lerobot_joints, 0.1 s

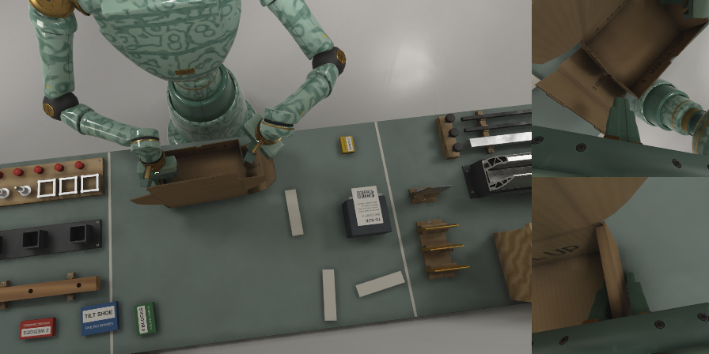R joints 38 27 -58 105 49 -101 89, 479 -117 21, 45 2 -89, 2 -100 -1, 19. L joints 48 37 -38 109 123 -131 45, 430 168 161, -8 -33 -94, -82 -52 25, 0. Torso joints 345. Base. Camera 777 156 1160, -24 4 -97, 16 99 0
{"right_j1.pos": 37.7, "right_j2.pos": 26.6, "right_j3.pos": -58.1, "right_j4.pos": 105.4, "right_j5.pos": 49.4, "right_j6.pos": -101.3, "right_j7.pos": 89.4, "right_grip.pos": 18, "left_j1.pos": 48.2, "left_j2.pos": 36.9, "left_j3.pos": -37.8, "left_j4.pos": 109.4, "left_j5.pos": 122.6, "left_j6.pos": -131.1, "left_j7.pos": 45.2, "left_grip.pos": 0, "t1.pos": 344.6, "forward.pos": 0.0, "left.pos": 0.0, "turn_left.pos": 0.0}

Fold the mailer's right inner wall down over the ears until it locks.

{"right_j1.pos": 36.9, "right_j2.pos": 26.8, "right_j3.pos": -59.2, "right_j4.pos": 103.6, "right_j5.pos": 45.2, "right_j6.pos": -96.8, "right_j7.pos": 88.3, "right_grip.pos": 18, "left_j1.pos": 44.5, "left_j2.pos": 41.9, "left_j3.pos": -32.2, "left_j4.pos": 107.1, "left_j5.pos": 124.9, "left_j6.pos": -125.7, "left_j7.pos": 49.6, "left_grip.pos": 0, "t1.pos": 344.1, "forward.pos": 0.1, "left.pos": 0.0, "turn_left.pos": 0.0}
